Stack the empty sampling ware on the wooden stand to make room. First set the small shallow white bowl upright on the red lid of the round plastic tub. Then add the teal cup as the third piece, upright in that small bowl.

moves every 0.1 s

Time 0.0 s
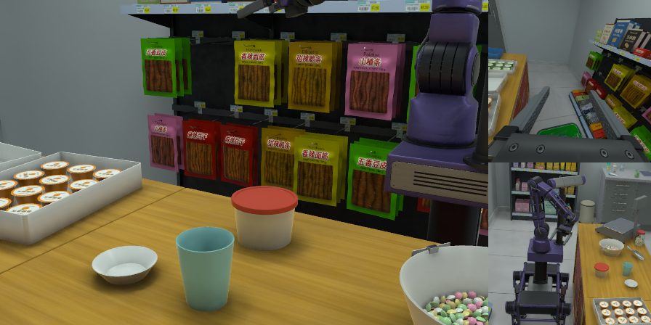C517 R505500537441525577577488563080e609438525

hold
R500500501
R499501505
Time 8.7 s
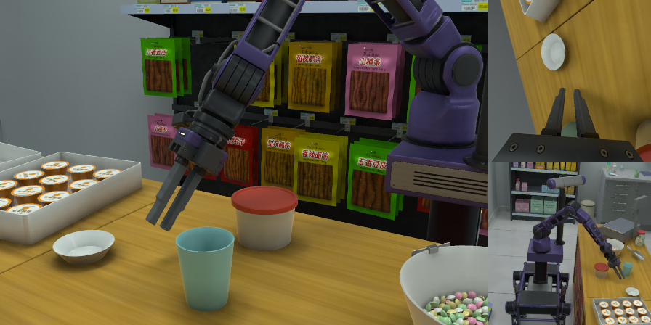C517 R467578422453581465565559548016e544466488

R476497521500498500500
R476498521500498500500
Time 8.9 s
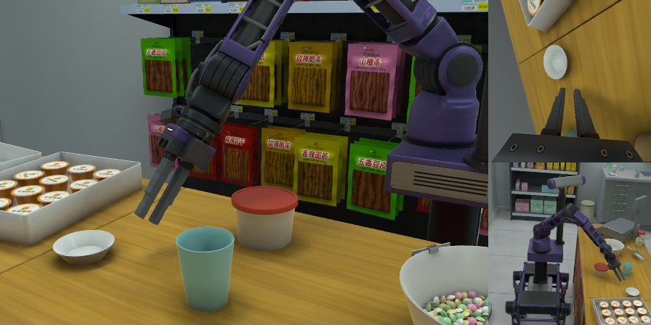C517 R462578426453581465564559549016e540468495

R480501516500498500500
R487504509
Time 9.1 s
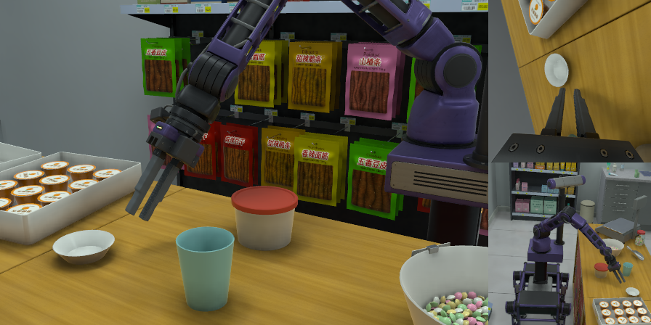C517 R458578429454581464564559550016e536471501

R492505502
R497503499
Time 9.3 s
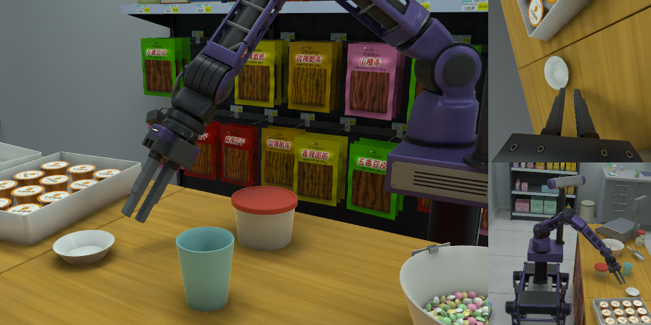C517 R456579429454581464564559550016e535473502

R499502500
hold
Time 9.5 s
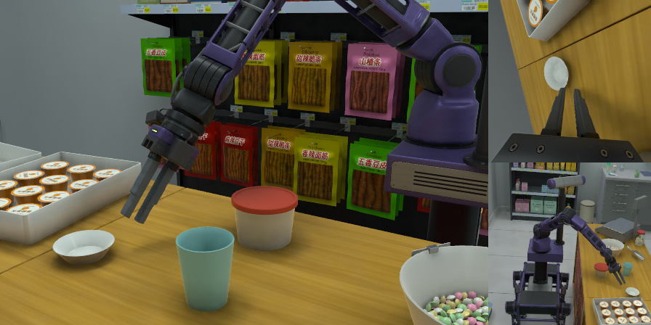C517 R456579429454581464564559550016e535473502

hold
R493498506500502500500
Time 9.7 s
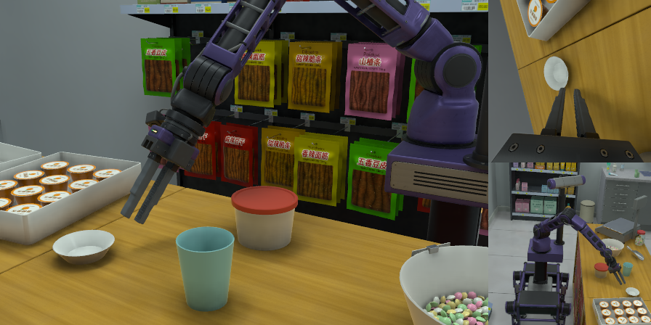C517 R456579429454581464564559550016e534473502

R486497511500504500500
R486499510500504500500
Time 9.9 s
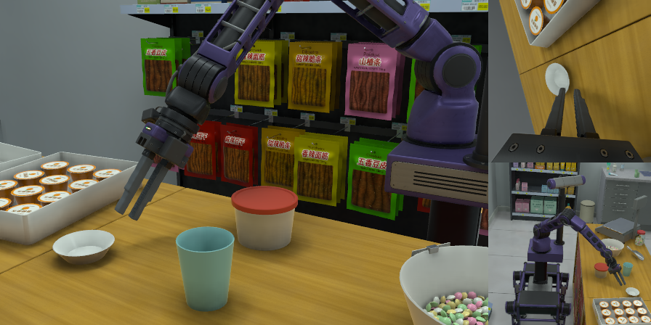C517 R453579432453581466566559547016e534474503

R490501505
R495501502
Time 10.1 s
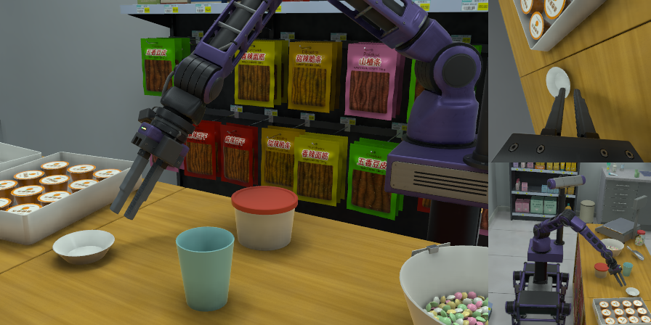C517 R451579433452581466566559547016e533475504

R498501501
hold
hold
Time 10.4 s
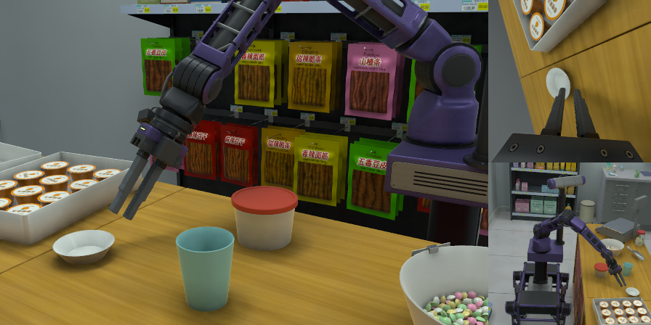C517 R451579433452581466566559547016e533475504

R497507495
R495514491500499500500
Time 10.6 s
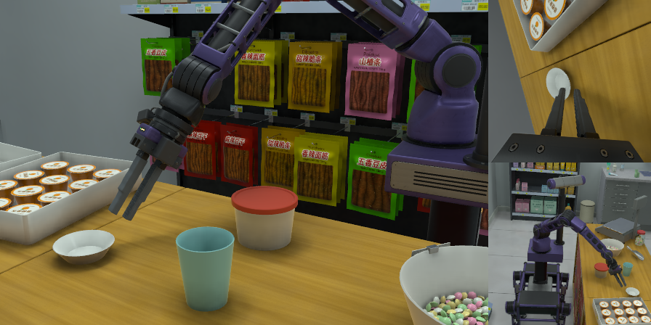C517 R450580432452581466566559547016e532476503

R493518489
R491516492
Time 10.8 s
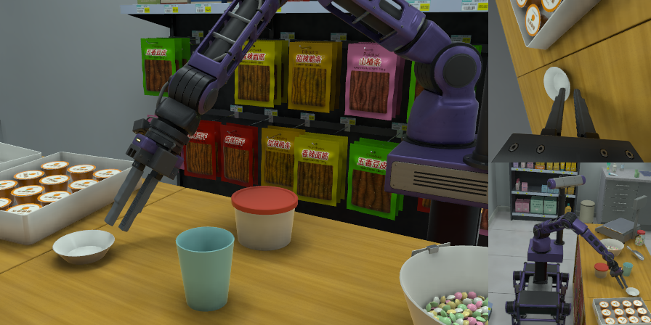C517 R449584430452581466566559548016e530479501

R493514493
R495510496
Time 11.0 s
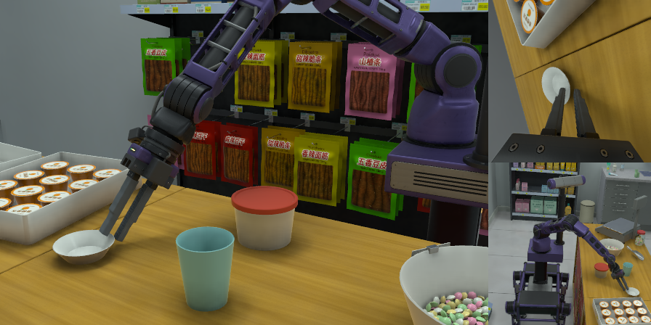C517 R447587428453581466566559548016e528483500

R497504498
hold
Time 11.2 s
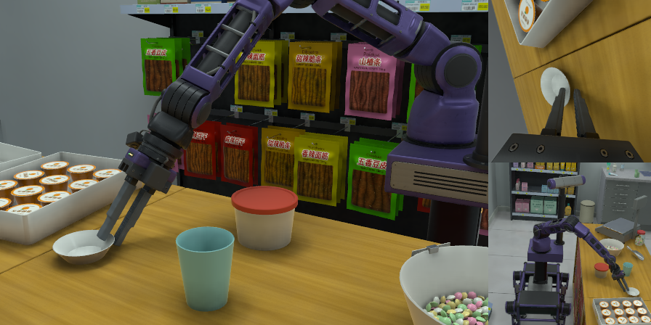C517 R447588428452581466566559548016e528484499

R500500500
R500500500500500500484
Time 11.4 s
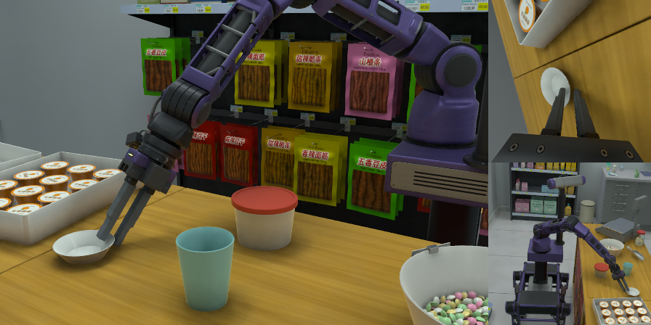C517 R447588428452581466565559548016e528484499

hold
hold
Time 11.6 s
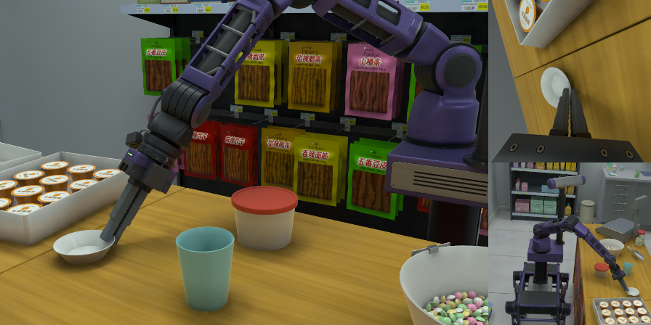C517 R447588428452581466565559548002e528484499

hold
hold
hold
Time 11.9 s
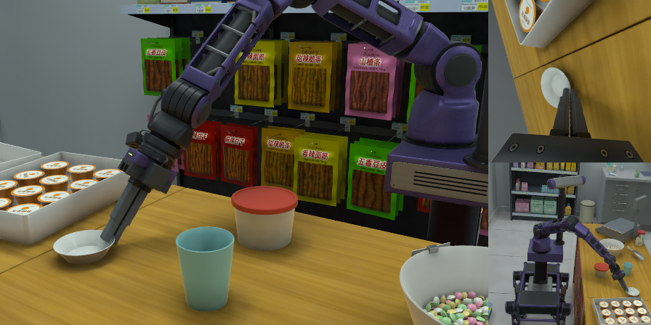C517 R447588428452581466565559548002e528484499

R502490500500499500500
R505479501500498499500
